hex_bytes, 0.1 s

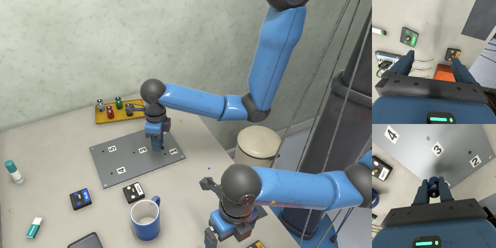R -97 762 708, 0 100 -1, 15 1 99, 27. L 102 701 342, -1 100 0, 87 0 49, 94. Base. Camera 834, 0 69 73, 100 0 0

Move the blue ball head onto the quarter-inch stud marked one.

7BF82C7F380280081AFE9800800800800800800000800800800
